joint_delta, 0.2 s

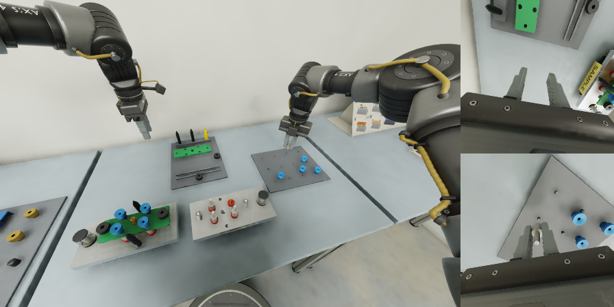R joints 111 14 -129 64 -68 32 -11, 654 -243 922, 0 0 -100, -50 -87 0, 17. L joints 132 26 -134 88 -70 38 -109, 570 300 1043, 0 0 -100, -96 -29 0, 36. Torso joints 652. Base. Head 1 43. Camera 134 2 1353, 73 1 -68, 2 -100 0

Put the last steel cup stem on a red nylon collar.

R522522562625480451592483 E499500
